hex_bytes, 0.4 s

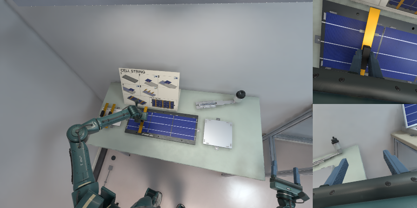R 509 912 71, 35 13 93, 93 4 -36, 82. L -240 993 403, 4 98 20, 98 0 -21, 15. Base. Camera 1070, -13 88 45, 99 14 0

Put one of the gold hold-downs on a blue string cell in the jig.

80080080080080080040E808C977FE7FC8097FDFF5800800800
